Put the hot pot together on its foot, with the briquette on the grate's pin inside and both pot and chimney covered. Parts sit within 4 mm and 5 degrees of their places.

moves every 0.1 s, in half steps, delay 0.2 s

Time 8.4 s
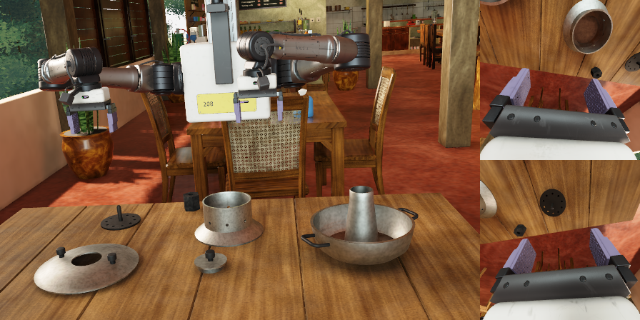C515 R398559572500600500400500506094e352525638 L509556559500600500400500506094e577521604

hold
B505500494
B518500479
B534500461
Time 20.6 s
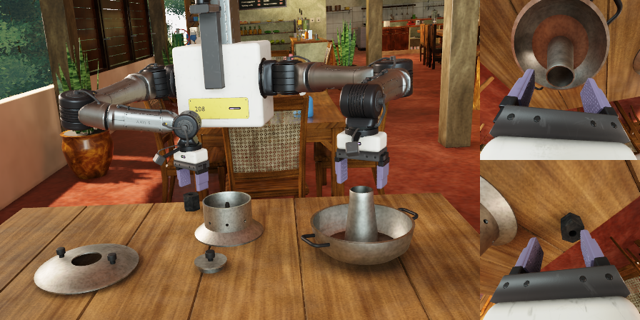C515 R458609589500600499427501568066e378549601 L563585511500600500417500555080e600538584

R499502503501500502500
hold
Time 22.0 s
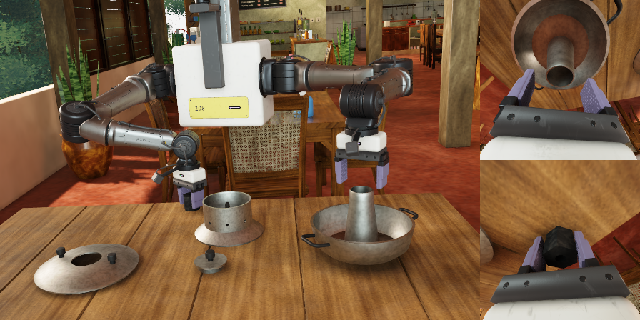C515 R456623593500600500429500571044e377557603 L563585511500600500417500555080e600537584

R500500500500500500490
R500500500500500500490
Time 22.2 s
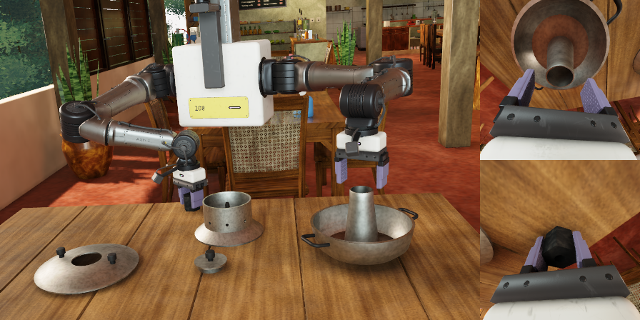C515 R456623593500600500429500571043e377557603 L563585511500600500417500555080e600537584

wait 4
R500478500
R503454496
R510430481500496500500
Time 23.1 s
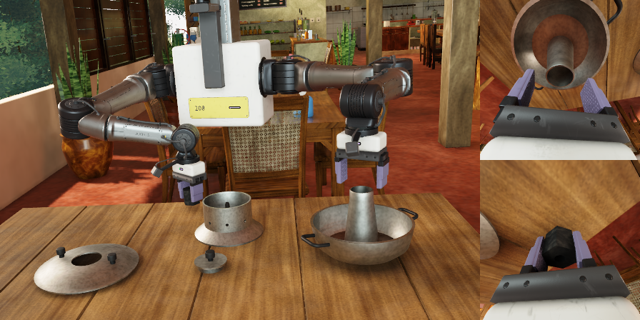C515 R456616592500600500429500570043e377554603 L563585511500600500417500555080e600537584

R544420435500490500500
R550434425500490500500
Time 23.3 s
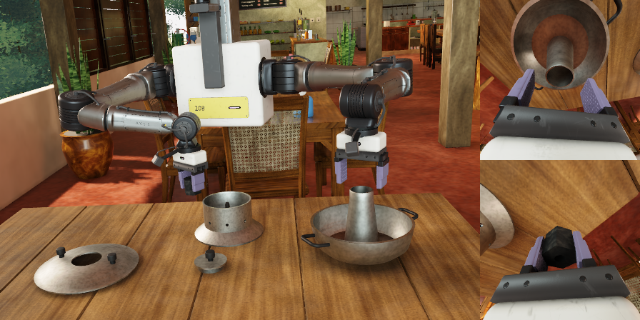C515 R459606587500600500426500568043e378548601 L563585511500600500417500555080e600537584

R554448418500488500500
R557464412500488500500
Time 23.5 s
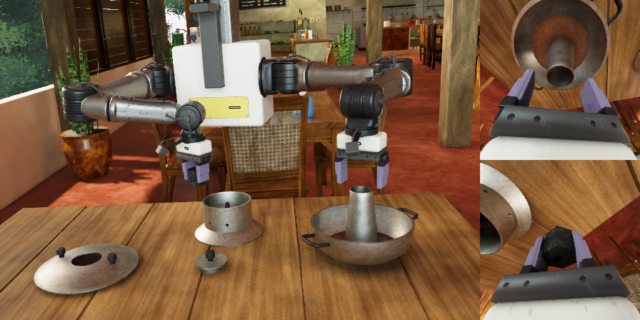C515 R464598580500600500424500565043e383543598 L563585511500600500417500555080e600537584

R559478408497490499500
R559494408497490499500
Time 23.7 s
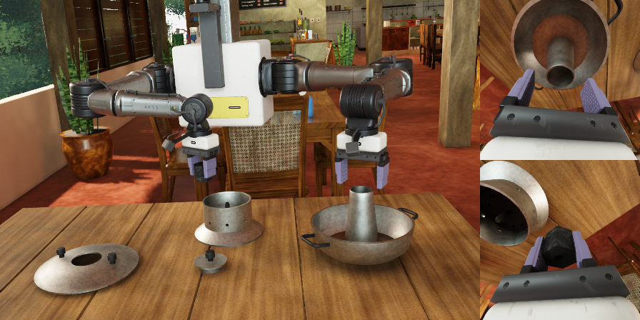C515 R470593571500600501421499561043e390540595 L563585511500600500417500555080e600537584

R557508412498490501500
R546514429498494501500
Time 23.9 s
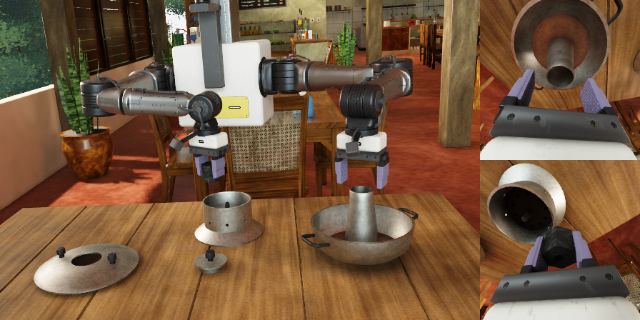C515 R476591561500600500419500558043e399539592 L563585511500600500417500555080e600537584

R531512453
R514508476
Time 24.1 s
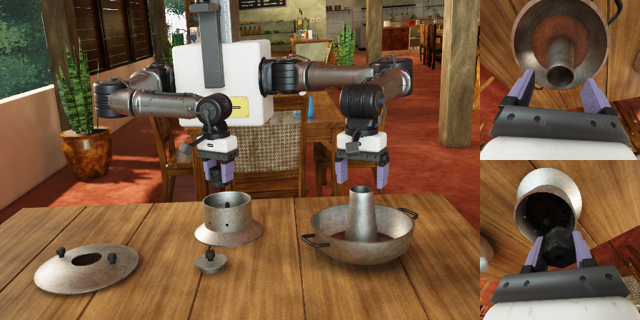C515 R482592552499600501417499556043e409540590 L563585511500600500417500555080e600537584

hold
hold
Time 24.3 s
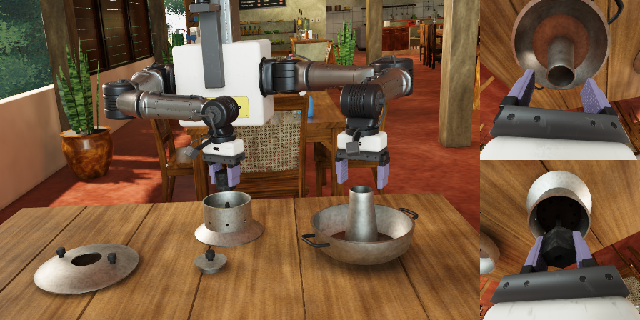C515 R485593548500600500417500555043e415541590 L563585511500600500417500555080e600537584

hold
R497514499e497498499 L500512500
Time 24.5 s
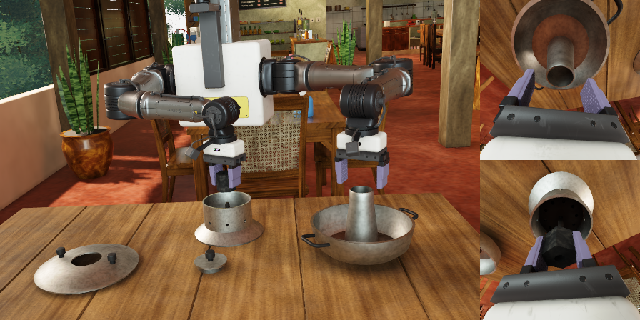C515 R485593547500600500417500555043e416542590 L563585511500600500417500555080e600537584

R498530501 L500526500
R498540501 L500544500
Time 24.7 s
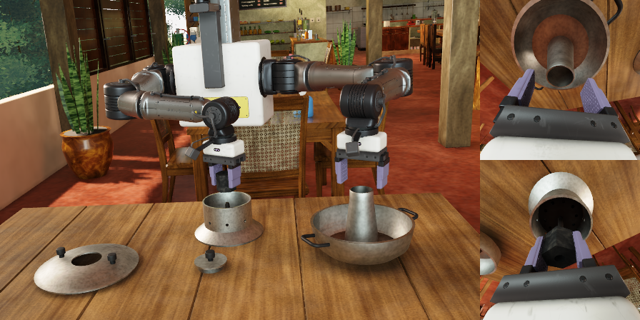C515 R485594547500600500417500555043e416542590 L563586511500600500417500555080e600537584

R500542500 L500550500500500500460e497508499
R500538500 L500546500500500500460
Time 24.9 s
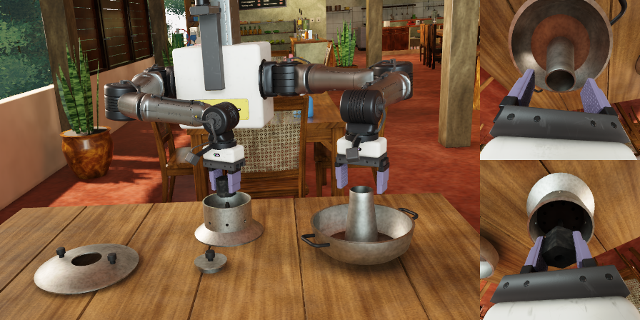C515 R485598547500600500417500555043e416542590 L563589511500600500417500555080e600539584

R500532500 L500530500500500500460
R500540500 L500518500500500500460
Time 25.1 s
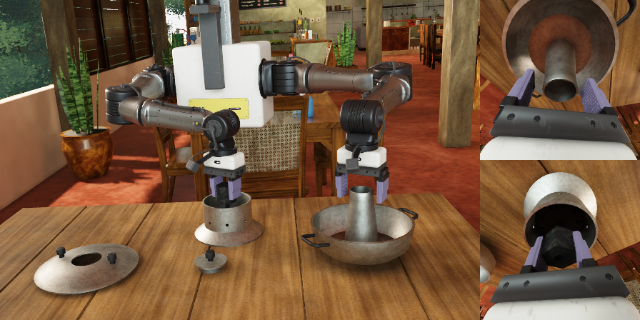C515 R485602547499600500417500555043e416545590 L563595511500600500417500555080e600541583

R500546500 L500504500498500501460
R500540500 L500500500498500501460
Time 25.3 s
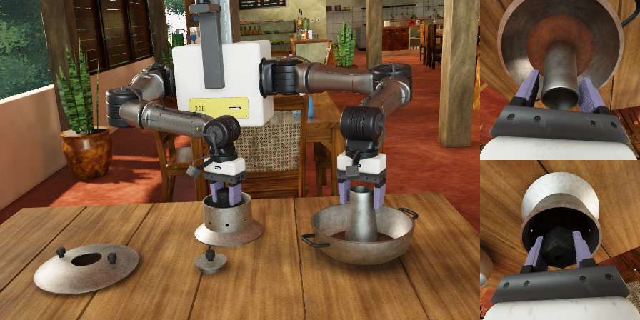C515 R485606547499600500417500555043e416547590 L563598511500600500416500555062e599542583

R500528500 L500498500500500500490
R500514500 L500498500500500500490
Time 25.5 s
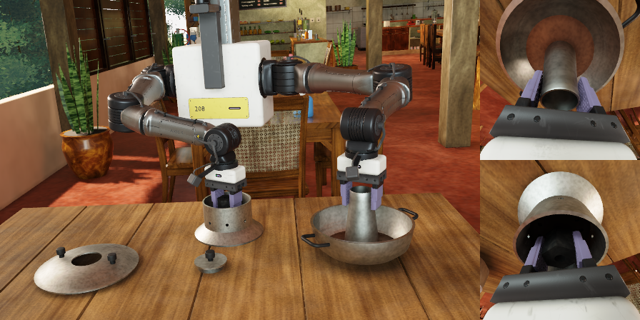C515 R485611547500600500417500555043e417550590 L563598511500600500416500555056e600542583

R500504500 L500498500500500500490
hold
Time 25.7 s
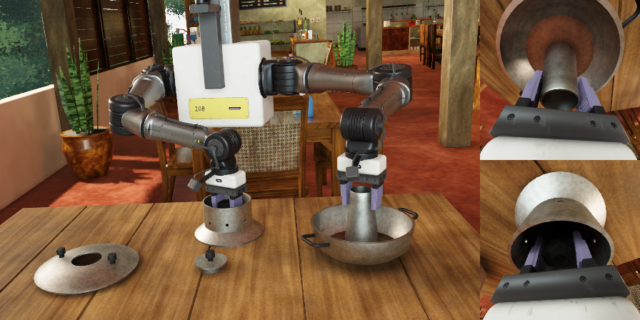C515 R485614547499600500417500555043e417552590 L563598511500600500416500555056e600542583

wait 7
R500502500500500500516
hold
hold
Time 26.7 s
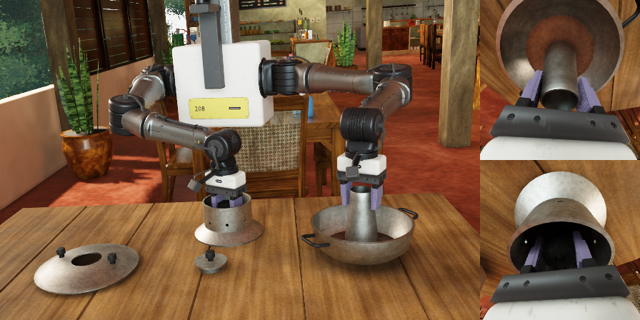C515 R485614547500600500417500555043e417552590 L563598511500600500416500555056e600542583

L502496499
hold
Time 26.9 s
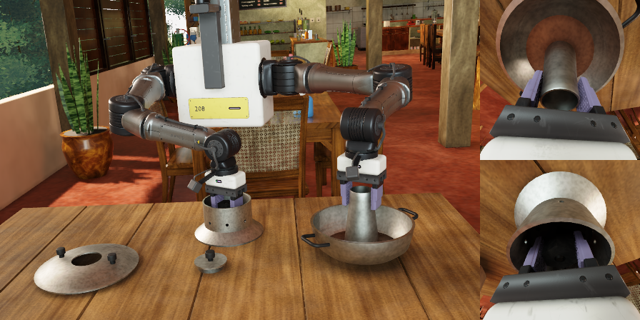C515 R485614548500600500417500555051e417552590 L563598511500600500416500555056e600542583

hold
R502488499
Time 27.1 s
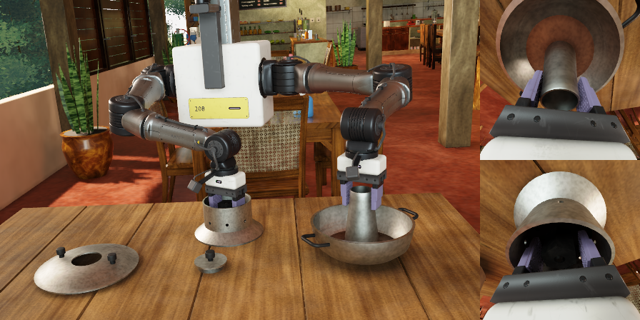C515 R485614548500600500417500555059e417552590 L563598511500600500416500555056e600542583

R502470499
R498448496500500500479 L499488498
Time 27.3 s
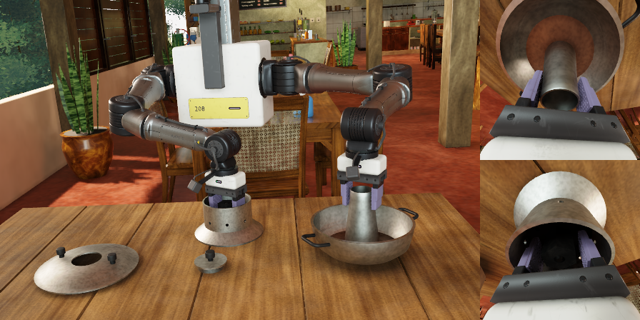C515 R485614548500600500417500555059e417552590 L563598511500600500416500555056e600542583

R494428497 L499474498
R479422491498498501500 L492452502500504500500
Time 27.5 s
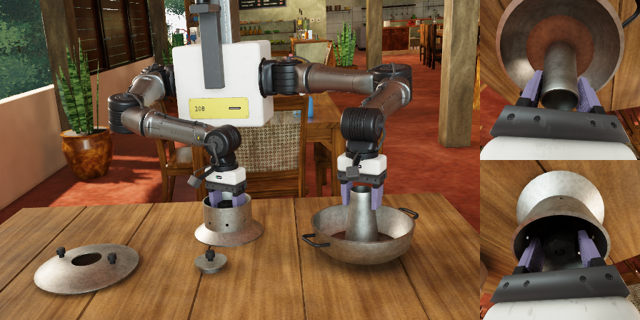C515 R485610548500600500417500555059e417551590 L563598511500600500416500555056e600542583

R456426483496496502500e464450501 L480430509500508500500
R433442473495494503500 L459420518500516500500
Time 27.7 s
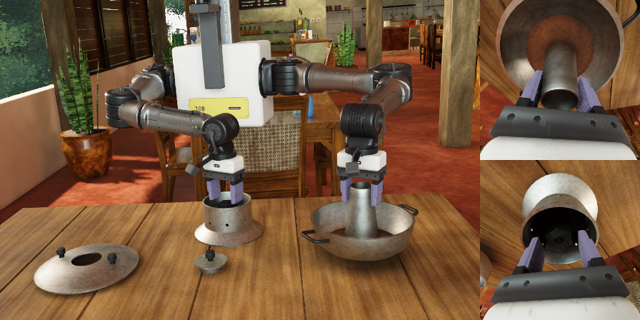C515 R484601547500600499417500555059e415547590 L562595511500600500417500555056e600541584

R412460464493494504500 L437420527500524500500
R402480462494492506500 L422430536500530500500
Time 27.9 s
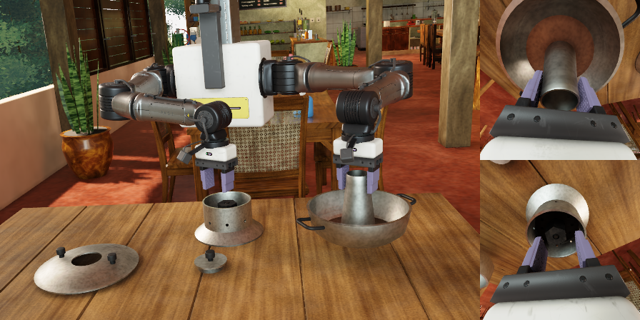C515 R478594545499600497416500554045e412542590 L560586513500600500419500559056e600539584

R399494461492492507500 L413440541500534500500e484474488
R401506461491492505500 L409450543500534500500e476476481
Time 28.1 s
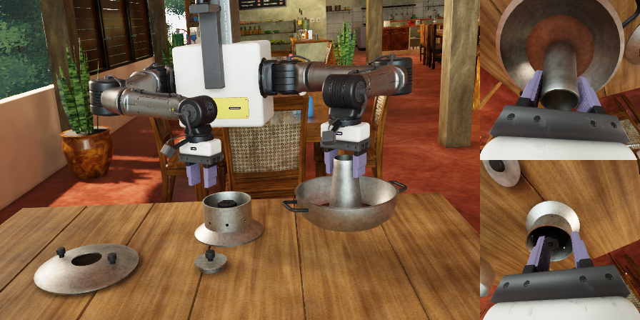C515 R468590541497600495414500551038e405539591 L552578516500600500425500566056e599536583

R400514459491492505500 L405458543500534500500e470476478
R398522460491492505500 L401468547503534501500
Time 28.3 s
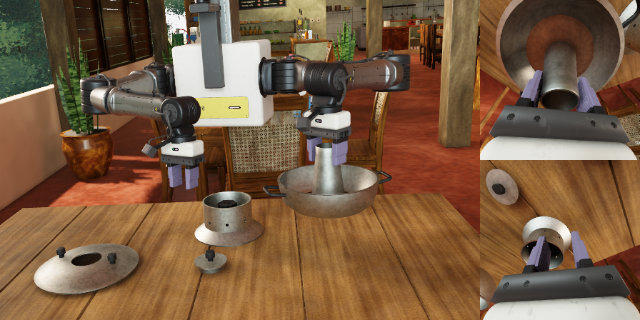C515 R457590537495600492413500549038e399538592 L543572521500600499435501576056e598534582

R401524461491492505500 L401472547501534502500
R402526462491492505500e457508517 L400480546500532500500
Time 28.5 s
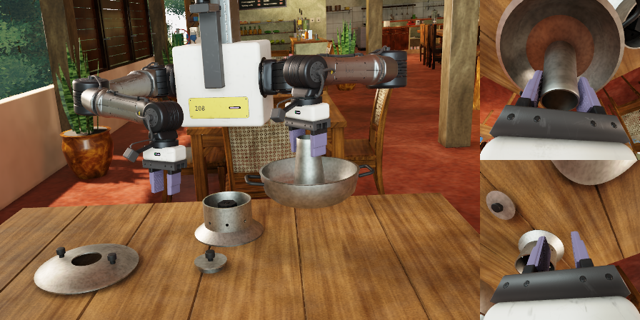C515 R446592532494599488411500546038e393538594 L532569525500600500445501583056e595531580

R404528461491492505500e460508519 L400486546500532500500
R403530460489492504500e464514517 L398492547500534500500
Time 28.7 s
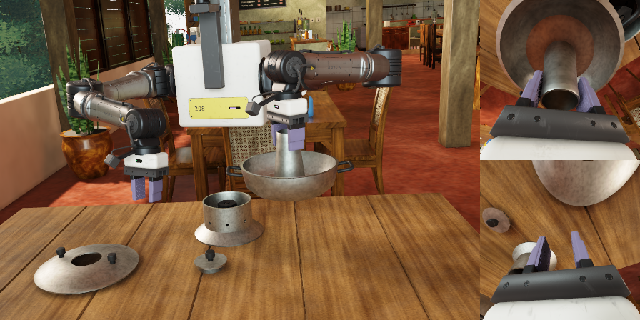C515 R436595528493599485410500543038e387540596 L522566531500600500456500590056e590530577

R404532461490492503500 L399498548500534500500
R404530461491492505500 L402502546500530500500
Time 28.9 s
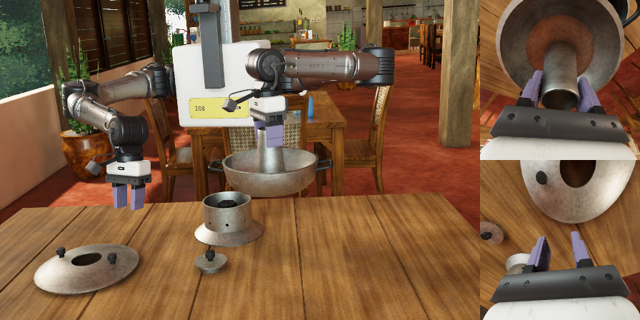C515 R425598524492598482408500540038e383540598 L511565536500600500467500594056e585529573

R405532463491492505500 L411506542500522500500
R406530462490492503500 L427506533500514500500e446492480
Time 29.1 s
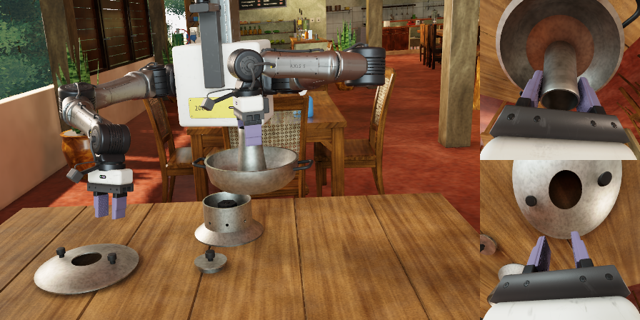C515 R415601520491597478407500537038e380543600 L500565541500600500479500598056e578528569

R407528464490494503500 L449506523501508502500
R421524468494496501500 L473502513
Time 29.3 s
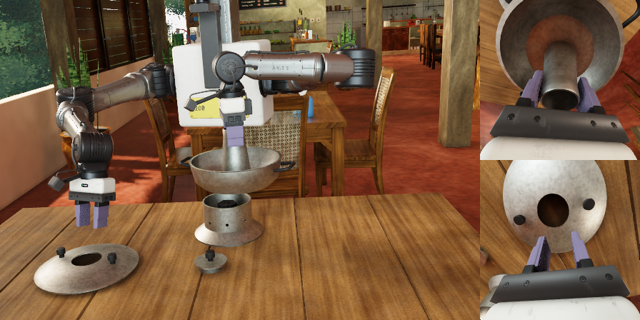C515 R404605516490596475406500534038e378545601 L490566545500600500486500599056e571528566

R444518476 L491500505500500500500
R469510485498500501500
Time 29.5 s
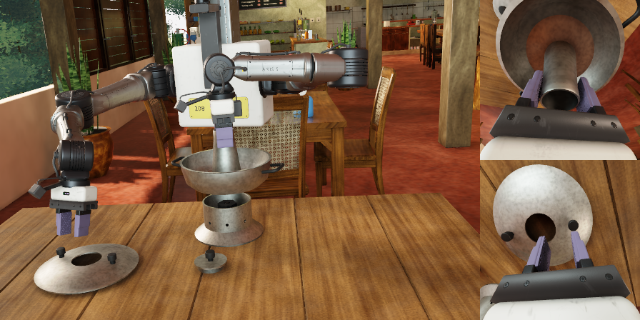C515 R394608512490595472405500532038e376548602 L486567548500600500489500599056e566527565

R487504493
hold
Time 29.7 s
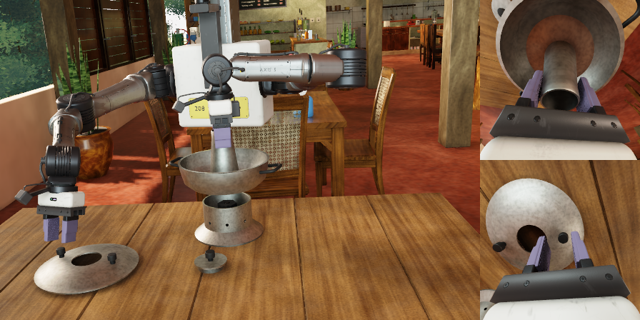C515 R389610510491595471405500532038e377550602 L485567548500600500488500599056e565527564

hold
hold
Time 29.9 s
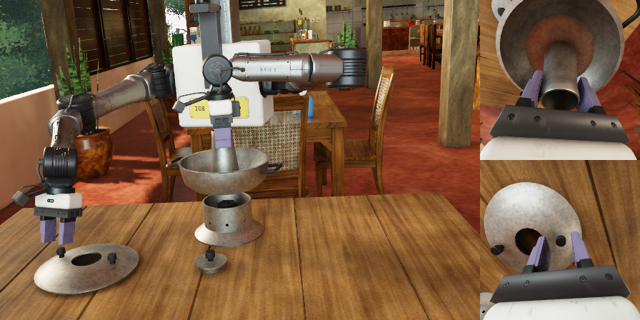C515 R388610509490595471405500532038e377551602 L485567548500600500488500599056e565527564

R501498497
hold
L501498497
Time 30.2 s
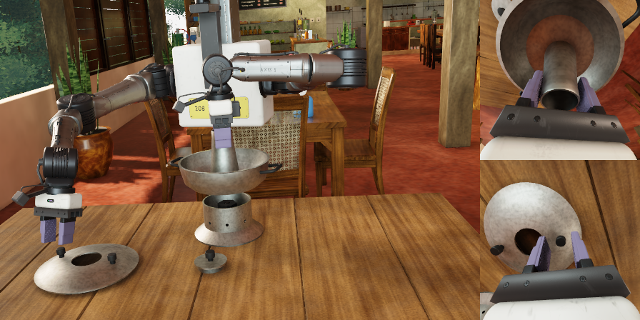C515 R388610509490595471405500532038e377551602 L485567548500600500488500599056e565527564

hold
hold
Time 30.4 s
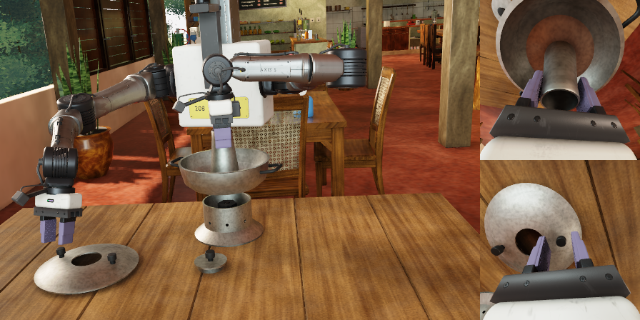C515 R388610509490595471405500532038e378551602 L485567548500600500488500599056e565527564

hold
R500514500 L498514501
R501528502500500500462e505508497 L497532499
